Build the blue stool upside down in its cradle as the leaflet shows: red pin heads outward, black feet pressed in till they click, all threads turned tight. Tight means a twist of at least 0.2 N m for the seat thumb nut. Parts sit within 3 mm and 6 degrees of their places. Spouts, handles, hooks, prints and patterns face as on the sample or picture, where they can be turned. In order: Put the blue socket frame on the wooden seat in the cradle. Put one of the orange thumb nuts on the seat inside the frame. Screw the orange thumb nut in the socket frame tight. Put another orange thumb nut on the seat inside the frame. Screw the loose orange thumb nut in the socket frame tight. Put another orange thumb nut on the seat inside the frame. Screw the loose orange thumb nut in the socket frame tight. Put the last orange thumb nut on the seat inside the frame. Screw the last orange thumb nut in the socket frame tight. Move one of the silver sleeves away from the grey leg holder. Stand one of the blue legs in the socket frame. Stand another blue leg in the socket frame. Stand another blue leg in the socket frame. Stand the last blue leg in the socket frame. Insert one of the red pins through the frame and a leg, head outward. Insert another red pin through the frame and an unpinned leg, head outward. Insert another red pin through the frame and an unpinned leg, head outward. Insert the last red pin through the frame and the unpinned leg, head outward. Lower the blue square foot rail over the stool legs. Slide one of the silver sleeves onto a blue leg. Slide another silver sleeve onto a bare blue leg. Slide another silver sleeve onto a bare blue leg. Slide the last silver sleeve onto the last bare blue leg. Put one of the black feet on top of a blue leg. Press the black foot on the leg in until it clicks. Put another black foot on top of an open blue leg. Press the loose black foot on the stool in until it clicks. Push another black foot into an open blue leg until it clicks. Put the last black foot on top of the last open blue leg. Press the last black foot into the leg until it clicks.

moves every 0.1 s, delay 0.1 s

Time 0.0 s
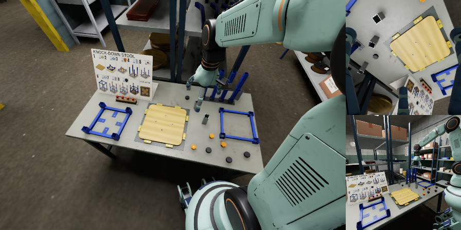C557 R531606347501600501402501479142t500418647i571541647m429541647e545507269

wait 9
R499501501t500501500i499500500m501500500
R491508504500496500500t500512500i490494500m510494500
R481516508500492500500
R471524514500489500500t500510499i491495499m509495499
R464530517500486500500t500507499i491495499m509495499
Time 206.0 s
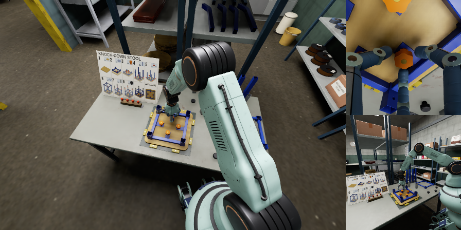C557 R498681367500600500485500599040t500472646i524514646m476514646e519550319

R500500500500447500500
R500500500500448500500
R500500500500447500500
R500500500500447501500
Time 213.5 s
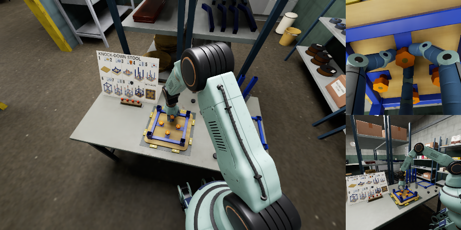C557 R497682367499600501560501420026t500480645i524504645m491516645e519550319

Rt500487501i508509501m484505501
Rt500486501i506511501m480503501
Rt500492501i503508501m484501502
Ri499505500m493499501
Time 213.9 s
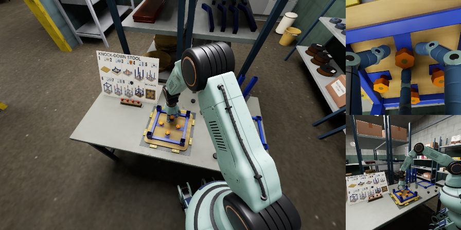C557 R497682367499600500560501420051t500466646i530514646m473518646e519550319

Ri499502500m499498501
hold
hold
R500499500
R500490500
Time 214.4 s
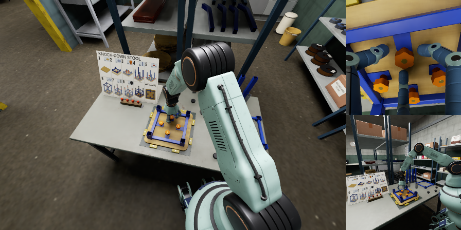C557 R497682367499600500560501420050t500467646i529516646m472517647e519550319

R501478499
R511469498500497500500
R524465496500493500500
R538472493499490500500
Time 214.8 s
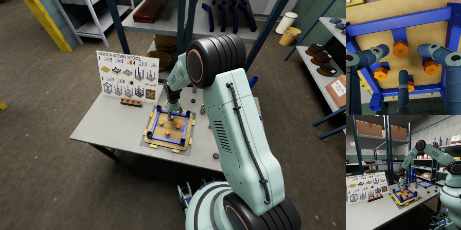C557 R502670366499600501564501423050t500467646i529516646m472517647e524541314

R547481492499489500500
R551489493500488499500
R553491493500488499500
R553493493500488500500
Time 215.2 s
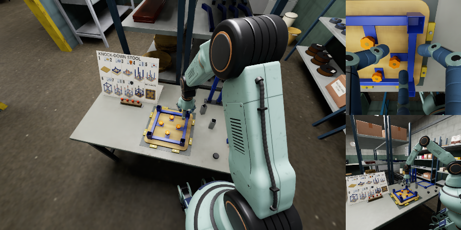C557 R523664362500600500576500435050t500467646i529516646m472517647e535533310

R553495493500487500500
R552497493500487499500
R553498494500488499500
R552502494499488499500
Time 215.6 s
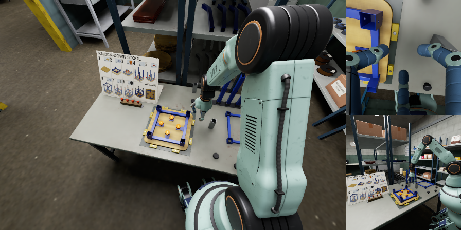C557 R546662359499600500587501450050t500467646i529516646m472517647e546529308

R548505494499489499500
R537507494500491499500
R525507495500494500500
R512504498500497500500
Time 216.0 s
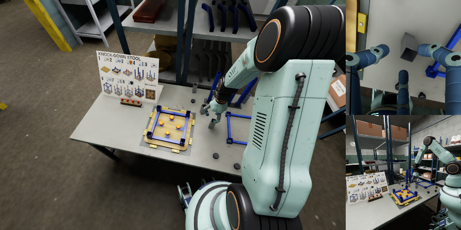C557 R563665356500600499593500463050t500467646i529516646m472517647e554530309

R504501500
hold
R500500500
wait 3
R500500501
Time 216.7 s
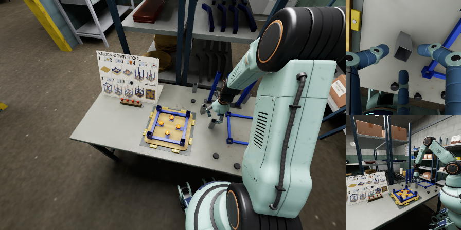C557 R564665356500600500593500463050t500467646i529516646m472517647e554531309

hold
hold
hold
R499511496500496499500
R498524493501493499500
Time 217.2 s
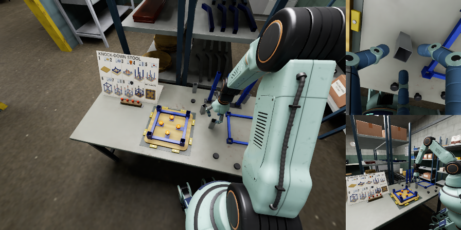C557 R564665357500600500593500464050t500467646i529516646m472517647e554531310

R498535494
R499539498
R500535500
R500526500
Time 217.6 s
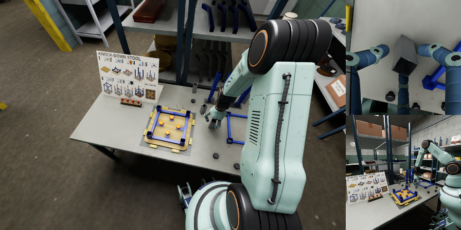C557 R563681355501600500595499469050t500467646i529516646m472517647e555541319

R500513499500500500500
R500504499
hold
hold
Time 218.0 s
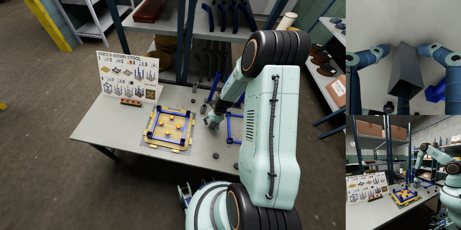C557 R564686355501600500595499469050t500467646i529516646m472517647e555544321

Rt500512500i490495500m510494500
hold
Rt500512500i490495500m511493500
Rt500505500i491495500m505497500
Rt500505500i501501500m500500499
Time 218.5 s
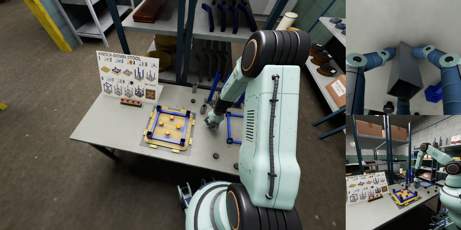C557 R564686355501600500595499469030t500479647i521512647m480511648e555544321

Rt500504498i494497497m508497496
Rt500508496i488494494m514493493
Rt500510494i482490491m519490491
R500495500t500510495i483491492m517491492
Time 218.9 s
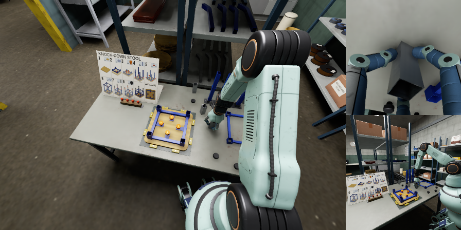C557 R563686354501600500595499469027t500481646i521511647m481510646e555544321

R500486500i483492492m517492492
R502482500
R506485498
R506492498i483493492
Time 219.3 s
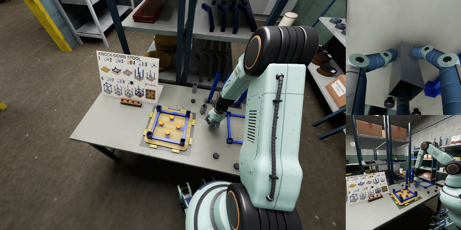C557 R564680355501600500595499469026t500482646i521511647m481510646e556539317

R504497499
hold
hold
hold
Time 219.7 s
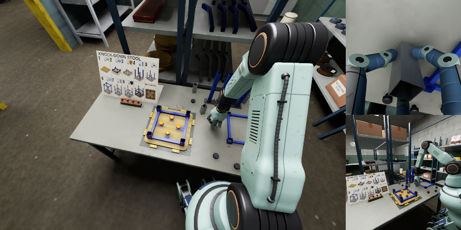C557 R566679354501600500595499469026t500482646i520511647m481510646e556539317

B498502500
B491509500
R499499499m517493492 B483517500
B478523500
B479523500
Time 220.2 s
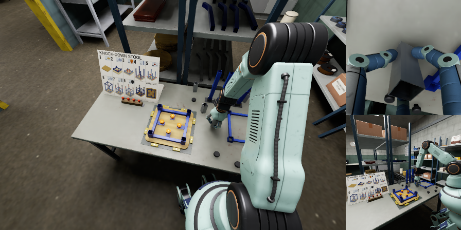C557 R565679354501600500595499469026t500482646i520511647m481510646e555539315

Rt500509496i482494491m517494492 B484517500
B493507500
hold
hold
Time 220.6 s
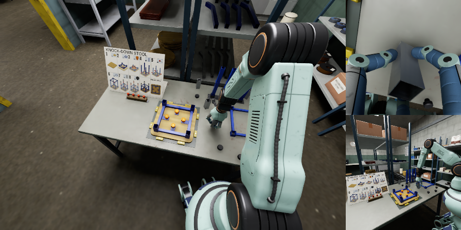C556 R566679354501600500595499469026t500482645i520511646m481510646e557539317

hold
hold
hold
hold
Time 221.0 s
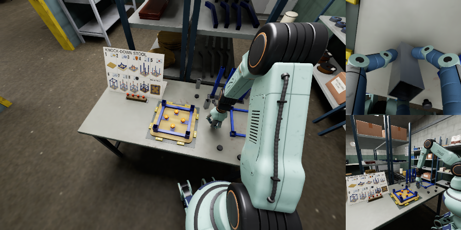C557 R566679354501600500595499469026t500482645i520511646m481510646e556539317

R503504498
R505508496
R503506497
R501502499
